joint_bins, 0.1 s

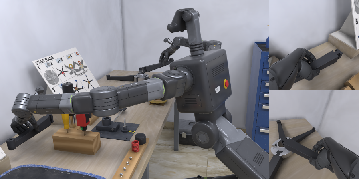R joints 112 71 -97 61 98 -52 26, 624 -570 132, 19 34 -92, 87 -50 -1, 23, tips 17 28 124, 20 67 126, 4 64 126, -13 61 121, -28 60 110. L joints 111 78 -105 50 133 -58 -18, 540 617 92, 10 -46 -88, -98 -21 0, 26, tips 16 -26 124, 20 -68 126, 4 -67 125, -13 -65 121, -28 -64 109. Torso joints 157. Base. Camera -448 1118 591, 60 -74 -32, -79 -62 -4

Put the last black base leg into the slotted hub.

123 128 129 125 132 131 123 22 128 128 128 128 128 128 128 128 128 128 128 128 128 128 128 128 128 128 128 128 128 128 32 128 128 128 128 128 128 128 128 128 128 128 128 128 128 128 128 128 128 128
